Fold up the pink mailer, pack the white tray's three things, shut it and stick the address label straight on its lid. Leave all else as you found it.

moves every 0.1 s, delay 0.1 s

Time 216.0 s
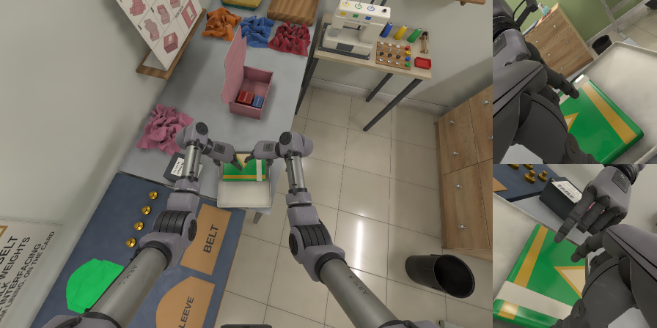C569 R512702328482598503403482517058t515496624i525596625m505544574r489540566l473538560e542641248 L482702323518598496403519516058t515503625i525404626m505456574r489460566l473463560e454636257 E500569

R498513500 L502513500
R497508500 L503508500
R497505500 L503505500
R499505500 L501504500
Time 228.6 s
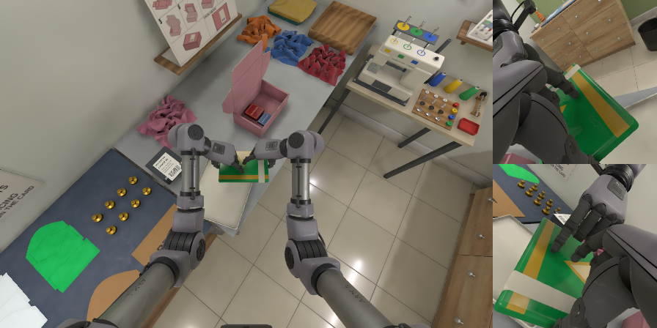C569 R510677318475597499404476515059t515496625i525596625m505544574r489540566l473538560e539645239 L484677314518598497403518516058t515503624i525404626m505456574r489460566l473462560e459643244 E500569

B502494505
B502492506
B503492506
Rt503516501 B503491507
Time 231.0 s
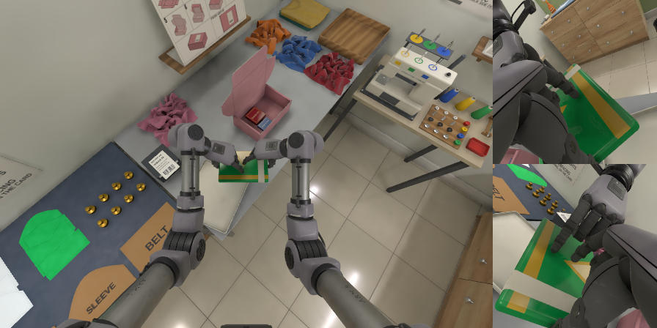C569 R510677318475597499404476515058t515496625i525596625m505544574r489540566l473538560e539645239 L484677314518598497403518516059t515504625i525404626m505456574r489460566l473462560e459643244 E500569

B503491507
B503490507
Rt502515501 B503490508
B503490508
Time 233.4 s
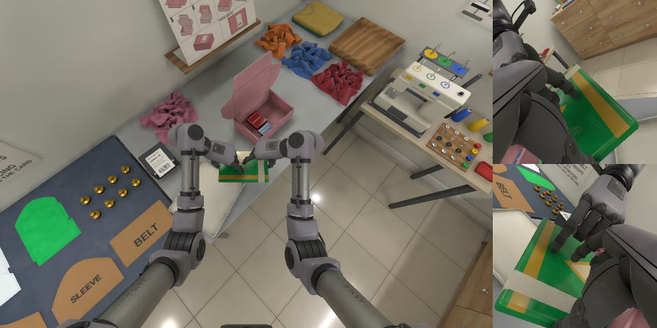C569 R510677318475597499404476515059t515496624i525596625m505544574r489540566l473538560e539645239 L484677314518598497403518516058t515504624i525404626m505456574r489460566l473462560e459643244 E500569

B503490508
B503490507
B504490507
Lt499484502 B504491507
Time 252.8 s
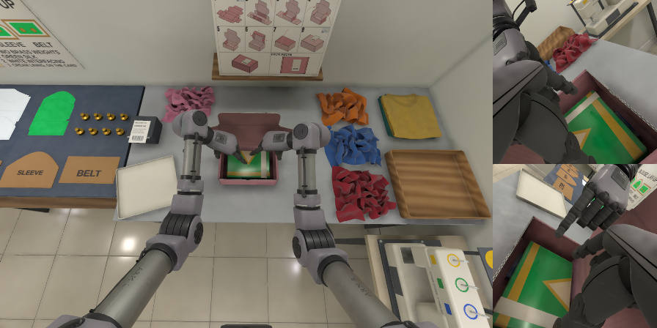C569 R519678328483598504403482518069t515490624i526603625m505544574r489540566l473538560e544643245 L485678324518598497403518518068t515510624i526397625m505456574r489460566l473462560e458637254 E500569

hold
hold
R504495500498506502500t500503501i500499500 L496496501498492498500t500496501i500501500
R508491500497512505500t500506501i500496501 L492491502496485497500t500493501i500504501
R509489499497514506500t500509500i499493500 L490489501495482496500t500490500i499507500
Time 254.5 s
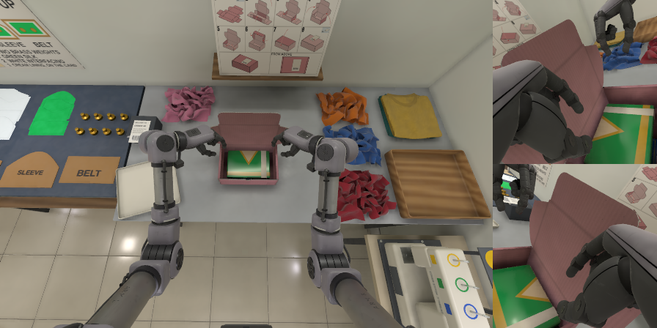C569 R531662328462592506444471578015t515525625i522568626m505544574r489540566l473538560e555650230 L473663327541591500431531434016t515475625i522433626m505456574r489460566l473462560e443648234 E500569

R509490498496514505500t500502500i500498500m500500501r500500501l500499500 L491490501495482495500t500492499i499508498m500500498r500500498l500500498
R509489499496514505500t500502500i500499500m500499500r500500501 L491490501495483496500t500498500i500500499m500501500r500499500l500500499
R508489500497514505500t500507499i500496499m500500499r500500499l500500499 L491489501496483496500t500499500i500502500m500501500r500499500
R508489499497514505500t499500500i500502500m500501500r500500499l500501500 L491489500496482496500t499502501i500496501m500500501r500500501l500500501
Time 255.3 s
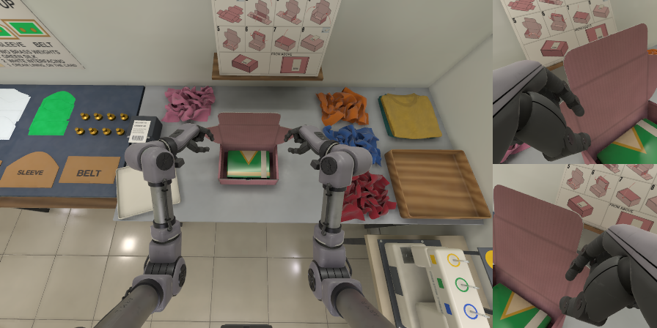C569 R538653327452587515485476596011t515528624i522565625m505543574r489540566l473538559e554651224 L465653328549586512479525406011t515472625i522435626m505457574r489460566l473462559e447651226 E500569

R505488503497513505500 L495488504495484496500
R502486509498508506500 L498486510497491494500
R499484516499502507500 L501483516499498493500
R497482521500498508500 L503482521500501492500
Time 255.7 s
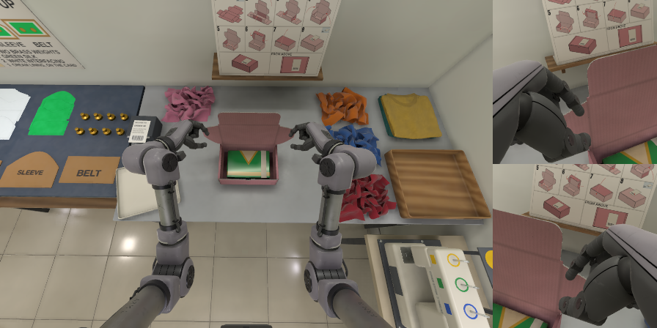C569 R540647329448583519502479598011t515528625i522565625m505544574r489540566l473538559e554651227 L464648331554583517498521402012t515472624i522435626m505457574r489460566l473462559e450650229 E500569

R496481522500498509500 L505481523500502491500
R496481522500498509500 L506481522500502491500
R495482522500498508500 L505482521500502492500
R495481522501498508500 L505482522500501491500
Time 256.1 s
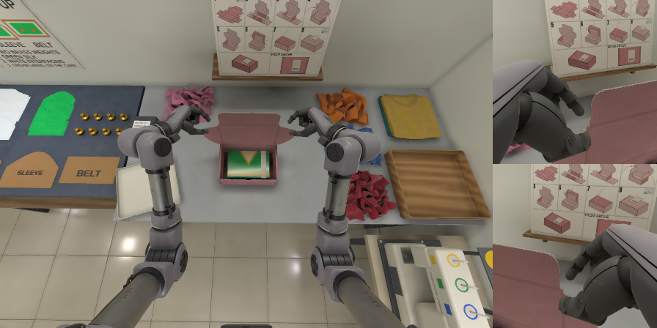C569 R538639339437576517501479598011t515528625i522565625m505544574r489540566l473538559e558647237 L466639340564576515498520402012t515472624i522435626m505457574r489460566l473462559e445646239 E500569

R495483521501498509500 L506484521500501492500
R492494513 L509494512500501495500
R489505504 L512505504
R486512499 L513511499
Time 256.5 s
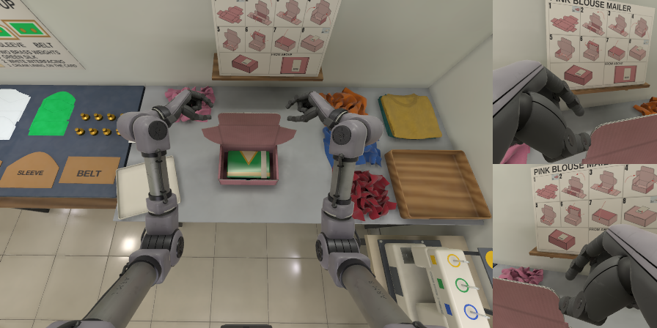C569 R534634346430569516501479598011t515528625i522565625m505544574r489540566l473538559e558645242 L470635347571569513498520402012t515472624i522435626m505457574r489460566l473462559e446644244 E500569

R486512499 L513512499
R486511500 L514511500
R486511500 L514511499
R487512500 L513511499
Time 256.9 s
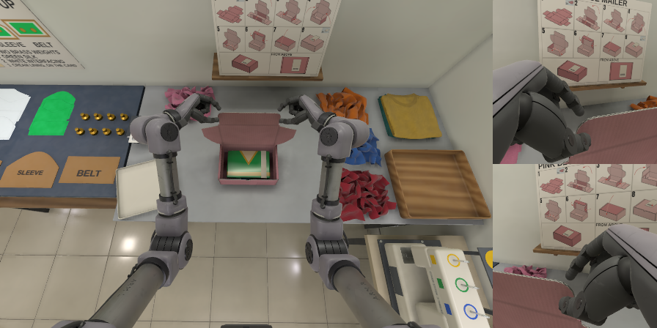C569 R528639346430569516501478598011t515528625i522565625m505544574r489540566l473538559e551646241 L476639347571569513499520402012t515472624i522435626m505457574r489460566l473462559e452644242 E500569

R488511500 L513511500
R492506500 L508507500
R497502500
hold
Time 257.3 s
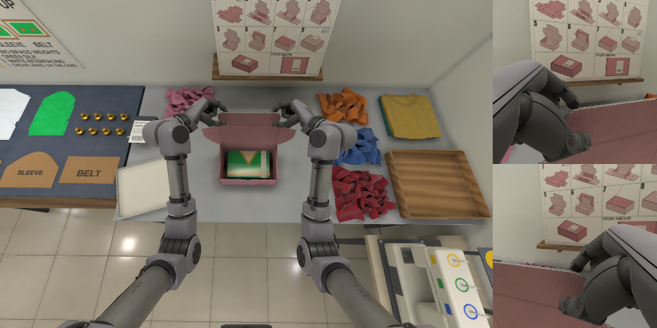C569 R524643346430569516501478598011t515528625i522565625m505544574r489540566l473538559e547646240 L480643347571569513499520402012t515472624i522435626m505457574r489460566l473462559e456644241 E500569

Rt500503500i500499500 Lt500498500i500502500
Rt500507500i500496500 Lt500495500i500505500
hold
Rt500506500i500496500 Lt500496500i500505500
Rt500505500i500496500 Lt500496500i500505500
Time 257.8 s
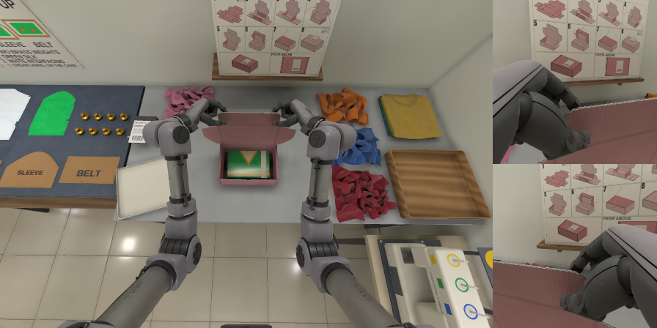C569 R524643346430569516501478598004t515534625i522562625m505544574r489540566l473538559e547646240 L480643347571569514499521402005t515468624i522439626m505457574r489460566l473462559e456645241 E500569

Rt500505500i500496500 Lt500496500i500505500
Rt500505500i500495500 Lt500496500i500506500
Rt500505500i500495500 Lt500496500i500506500
Rt500504500i500495500 Lt500496500i500506499
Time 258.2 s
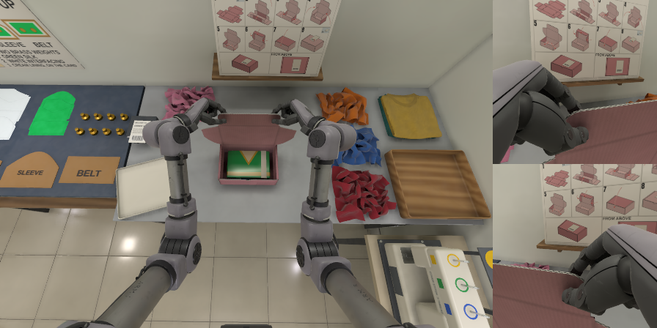C569 R524643346430569516501478598000t515539625i521557626m505544574r489540566l473538559e547646240 L480643347571569514499521402000t515464624i521445626m505457574r489460566l473462559e456644241 E500569

Rt500504499i500498499 Lt500496500i500501499
Rt501508497i500494497m500500499r500500499l500500499 Lt500498499i500505498
Rt501512495i499490495m500500497r500500497l500500497 Lt500494498i499509497m500500498r500500498l500500499
Rt501512495i499488495 Lt501491496i499514495m500500497r500500497l500500497
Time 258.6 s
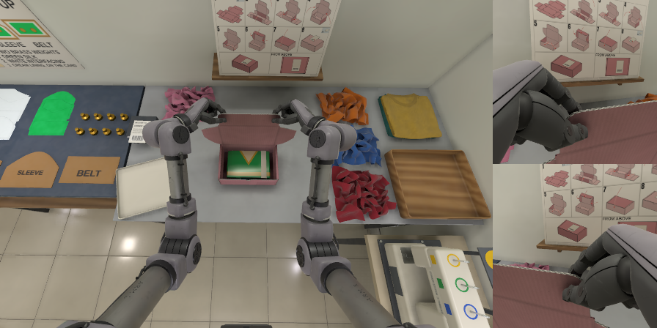C569 R524643346430569516501478598000t515541625i521556625m505544574r489540565l473538559e547646240 L480643347571569514499520402000t515462624i521446626m505457574r489460566l473462559e456644241 E500569

Ri499489496m500500497r500500497 Lt501489496i499514495m500500497
Rm500500497r500500497l500500498 Lm500500497r500500497
Rm500500497l500500498 Lm500500497r500500497l500500498
Rm500500497r500500497l500500498 Lm500500497l500500498
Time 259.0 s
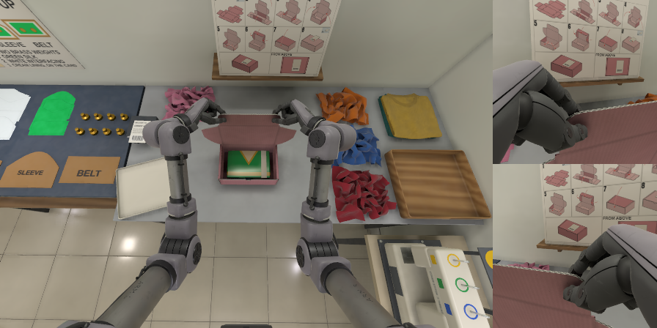C569 R524643346430569516501479598000t515541624i521555625m505544569r489540561l473538555e547646240 L480643347571569514499520402000t515462624i521448626m505456570r489460562l473462556e456644241 E500569

Rm500500497r500501497l500501498 Lm500500497r500500497l500500498
Lm500500497l500499498
Rm500500497r500501498l500501498
Lm500500497r500499498l500499498
Rm500500497r500501498l500501498
R500499501
Lm500499498r500499498l500499499
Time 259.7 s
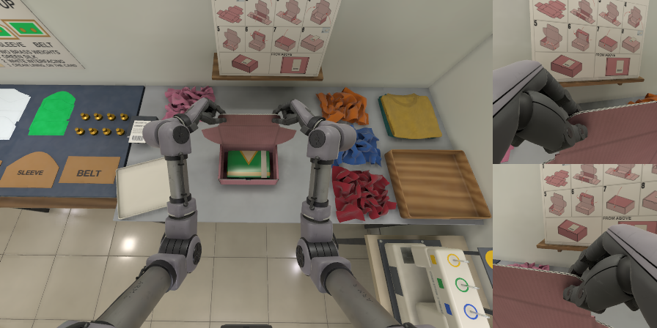C569 R524643346430569516501479598000t515541624i521555625m505544564r488542557l472539552e547646240 L480643347571569514499520402000t515462624i521448626m505456564r488459557l473461552e456644241 E500569

Rm500501499r500501499l500501499
hold
hold
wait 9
R501501493508500500500 L500502493508500500500
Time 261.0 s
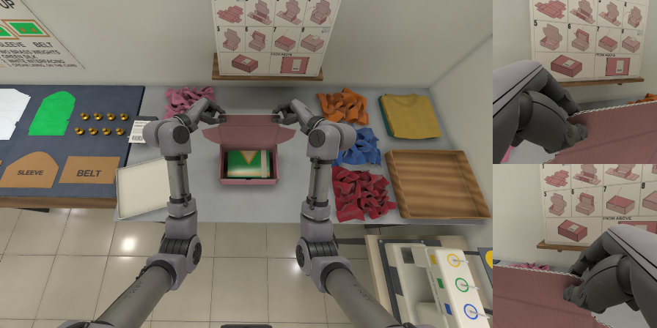C569 R524643346430569516501479598000t515541624i521555625m505545562r488543555l472540550e547646240 L480643347571569514499520402000t515462624i521448626m505455563r488458556l472460552e456644241 E500569

R500503486515500500500 L500504486516500500500
R500507481518500500500 L500506481519500500500
R500506483519500500500 L499507483519500500500
R499508486519500500500 L499509487519501500500
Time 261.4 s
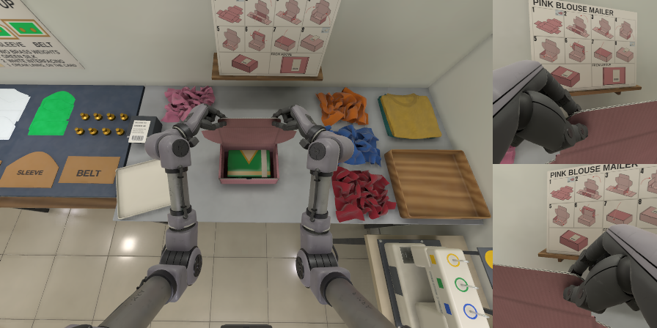C569 R524643341430565530501458591000t515541624i521555625m505545562r488543555l472540550e547650227 L480643342571565528499541409000t516462624i521448626m505455563r488458556l472460552e456649229 E500569

R499510488518500500500 L499511488518501500500
R499511490517499500500 L499512490517500500500
R499513490517499500500 L499513490517500500500t498491497r500499500l500499499
R498514490517500500500t500508497 L499514490517500500500
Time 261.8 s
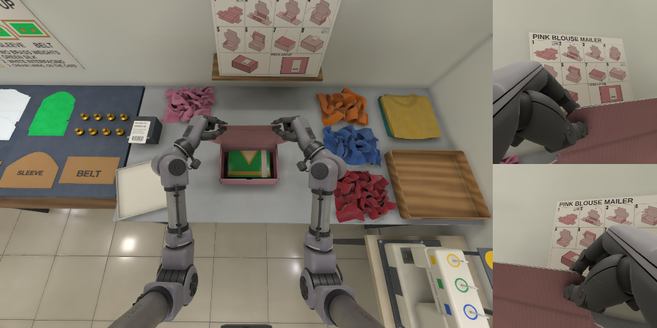C569 R524645337430554546501436577000t516543623i521557626m505545562r488543555l472540550e551653217 L480645338571555544499563423000t518459623i521446627m505455563r488458556l472460552e452652219 E500569

R498515490517500499500 L499515490517500500500t497494498
R498515493516499499500 L499515493517500500500
R499514496516499500500 L499515496517500500500
R499514496517500500500 L500514497517501500500
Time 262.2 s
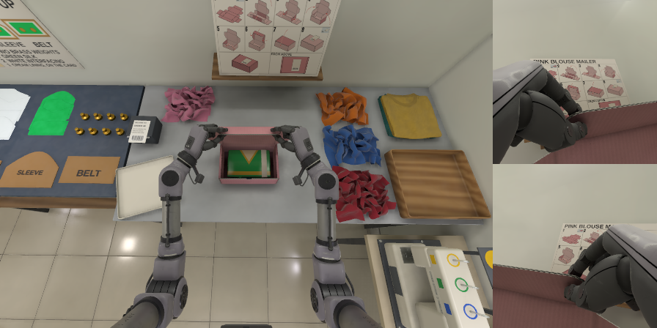C569 R524650334430542558500419558000t515543624i521555625m505545562r488543555l472540550e560653212 L480650335571542556499581441000t516459623i521446627m505455563r488457556l472459551e444653214 E500569

R499514496517500500500 L500515496517501500500
R499513496517499500500t503510497 L499514496517500499500
R500512497517499500500 L499513498518500499500
R500511500516499500500 L499512500517500500500
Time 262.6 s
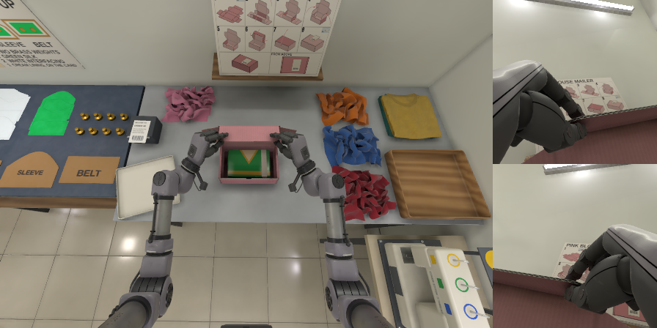C569 R524654333431526567500407536000t514542624i521554625m505545562r488543555l472540550e567652215 L480654334572526565500593463000t515460624i521447626m505455563r488457556l472459551e435652217 E500569

R500511502515499500500 L499512502515500500500
R500511502515499500500 L499513502514500500500
R500511502514500500500 L499513503514501500500
R500511502514500499500 L499513503514501500500
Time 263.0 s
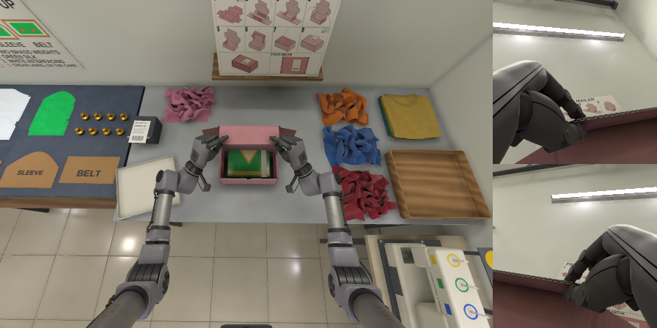C569 R524658333430510571500401514000t514542624i521554625m505545562r488543555l472540550e567650225 L480658334571510569500599485000t515460624i521447626m505455563r488457556l472459551e435650227 E500569

R500510503513499499500 L499512503513500500500
R500507501508499500500 L500508501508500501500
R500503500 L500505500503500501500
R500502498500500499500
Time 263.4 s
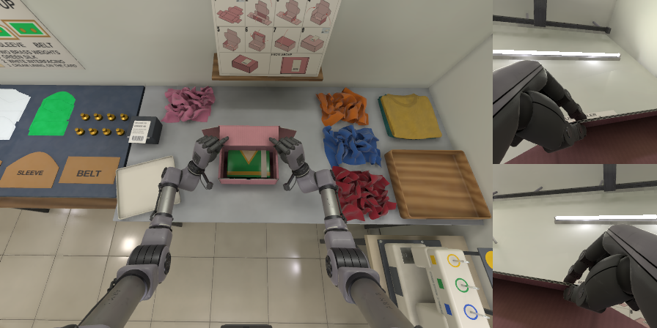C569 R524661334430499572500400499000t514542624i521554625m505545562r488543555l472540550e567648233 L480661335572500570500600500000t514460624i521447626m505455563r488457556l472459551e435648234 E500569

R500501499
L499502501
hold
Lt502492497i499514494
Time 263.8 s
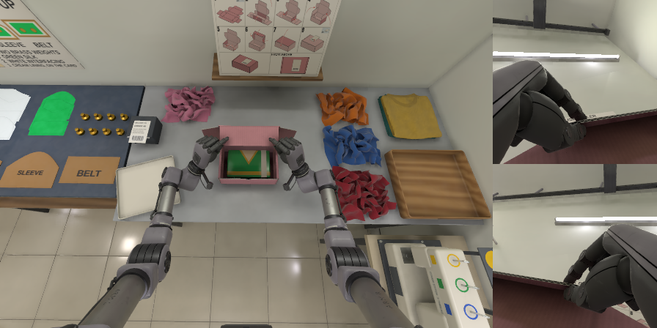C569 R524661334430499572500400499000t514542624i521554625m505545562r488543555l472540550e567648233 L480661335572499570500600501000t514460624i521447626m505455563r488457556l472459551e435648235 E500569

hold
hold
R500501499
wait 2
R500499498496500500500t502505498i500495498 L500500498496500501500t501496499i500508498
R500496496493500500500t500499500i500499500 L500497497493500501500t500499500i500499500
R500495494492500500500i500501500 L499496495492500500500t500501500
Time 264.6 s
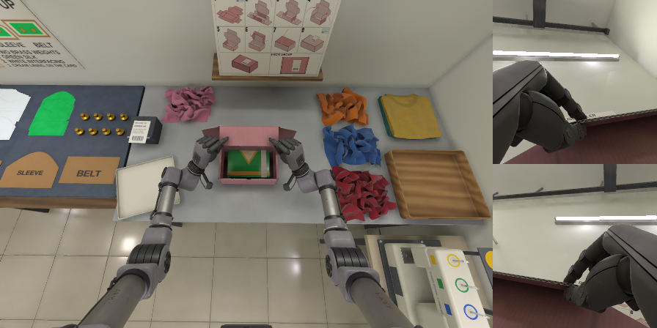C569 R524661334430502572500400502000t514541624i521555625m505545562r488543555l472540550e567649229 L480661335572502569500600497000t514460624i521446627m505455563r488457556l472459551e435649231 E500569

R500494495492500500500 L499495496492499500500
R502492497492500500500t501500500i500501500 L498493497492499500500t500501500i500498500
R505491496491501500500t500501500i500499500 L496492496491500501500t500497500i500501500
R510489494489501500500t500497500i500503500 L490490494489500501500t500500499i500494501
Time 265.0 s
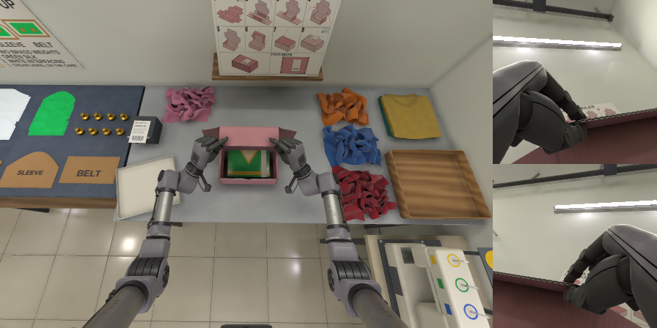C569 R525658332430511571500401514000t514540624i521556625m505545562r488543555l472540550e569651221 L479658333572510569500599486000t514462624i521446627m505455563r488457556l472459551e433651223 E500569

R514487492488500500500t500491500i500507500m500499503r500499503l500499502 L484487493487500500500t501504499i501493498m500500501
R518486491487500500500t501488500i501511500m500499506r500497506l501498505 L481486492486500500500t500511500i501487497m500501505r500502505l500502504
R518488491486500501500t501487500i501512500r500498507l501497506 L482488492486500499500t500514501i502479497m500501506r500503506l500501504
R515494490486499505500t500488500i501511500m500500506r500498506l500498505 L485494490486501496500t500514501i502478496m500500506r500502507l500501504
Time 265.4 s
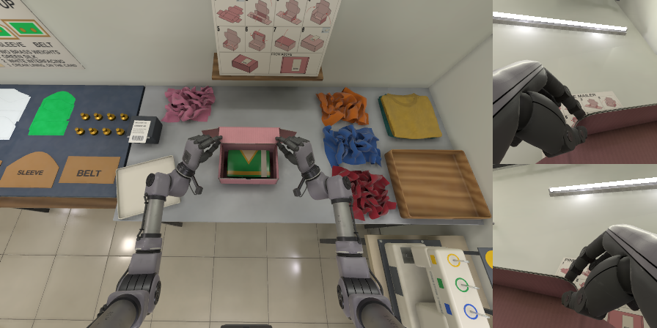C569 R531653329430524567499405532009t515531624i522565626m505544566r488541560l473539554e576651211 L473654330572524565499594467006t515468624i522437625m505456566r488458558l472461553e427651213 E500569

R511502489486498509500t500490500i501509500m500500506r500500505l500500504 L489502489486502492500t500513500i501490500m500500506r500501506l500501505
R508507489486497511500i500505500m500500505r500500503l500500503 L492507489486503490500i500500501m500500505
R506509489486496511500i500501500m500500503r500500502 L494508489486504489500t500504500i499505502m500500504l500501504
R506508489487496511500 L493508489486504489500m500500502r500500501
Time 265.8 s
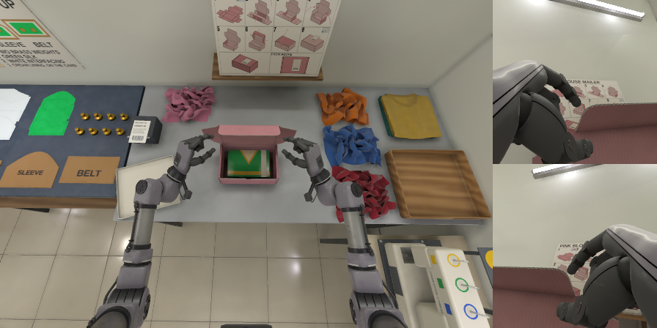C569 R535655324424528559509415552025t515520624i523575626m505543573r489540565l473538559e580650205 L468655325578528556508585448027t515482624i523423625m505456573r489460565l473462558e423651207 E500569

R507508489487496511500 L493508489486504489500i500502501
R508507489486496511500 L492507490486504490500
R508506490486496511500 L492507490486504490500t500499500
R508506491487496511500 L491505491486503490500
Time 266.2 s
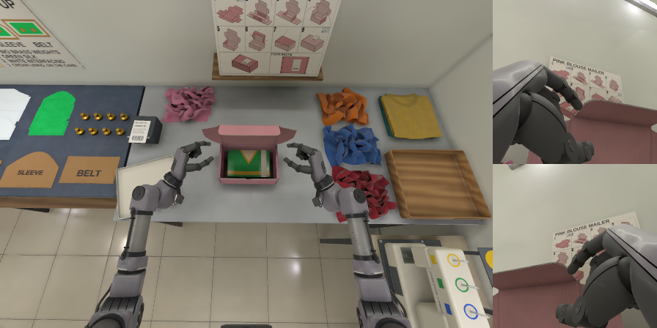C569 R538658318416526548518430569025t515519624i523574626m505543574r489540566l473537559e584649201 L465658320585526546516570431026t515482624i523425626m505456574r489460566l473462560e419650203 E500569

R509506491486496511500 L490505491486504490500
R511505492486496511500 L489505492486504489500
R511504493487497510500 L489504493486504489500
R511504494487497510500 L489504494486504490500
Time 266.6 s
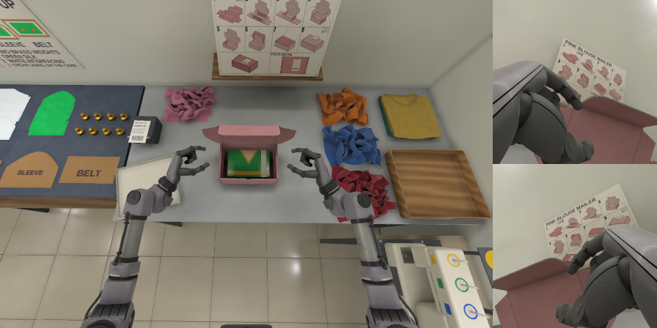C569 R542660315410520538523448582025t515519624i523574626m505543574r489540566l473537559e589647198 L461660316591520536522551417026t515482624i523425626m505456574r489460566l473462560e415648200 E500569

R512504493486496511500 L488504494486504490500
R512503494486496511500 L487503495486504490500
R513503496486496510500 L487503496486504490500
R514503497486496511500 L486503497486504490500
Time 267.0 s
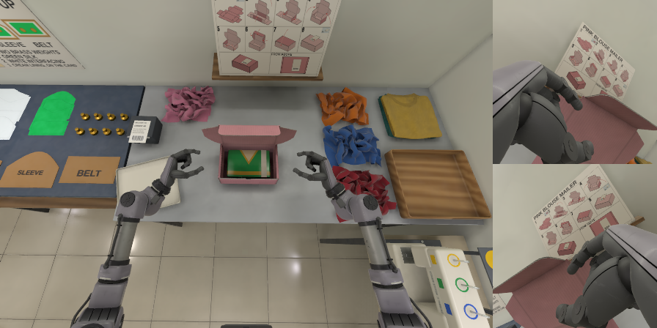C569 R547661312405513530525471592025t515519624i523574626m505543574r489540566l473537559e594644197 L456661313596513526522529407026t515482624i523425626m505456574r489460566l473462560e409646199 E500569

R515503497487496511500 L486503498486504490500
R516502498487496511500 L485503499486504490500
R515502499487496510500 L485502499487503490500
R509501500492497506500 L490501500492502494500
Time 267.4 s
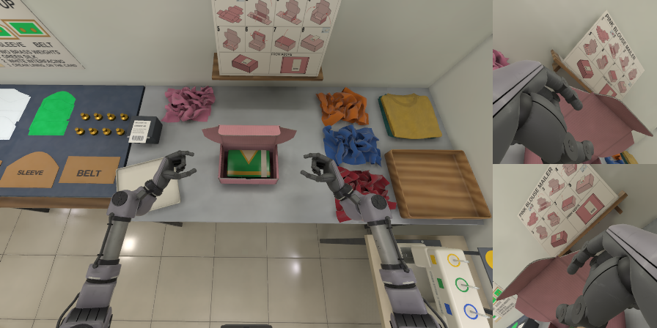C569 R553662310403503522522494597025t515519624i523574626m505543574r489540566l473537559e600641198 L450662312598503519519506402026t515482624i523425626m505456574r489460566l473462560e403643200 E500569

R503501500497499502500
hold
hold
Lt501500500
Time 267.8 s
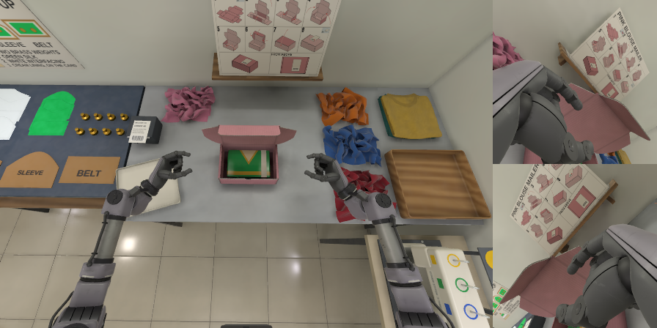C569 R555662310402500521521499598025t515519624i523574626m505543574r489540566l473537559e601640198 L448662312598500518518500402026t515482624i523425626m505456574r489460566l473462560e402643201 E500569

Lt516492501i501490500m500500505r500500501
Lt540474494i503467495m500489532r500501516l500501506
Lt551453478i506446483m500446551r499475547l499493528
Lt536438461i506448476m500403529r494424547l492456543
Lt501437456i504465477m500403494r492402518l484420521
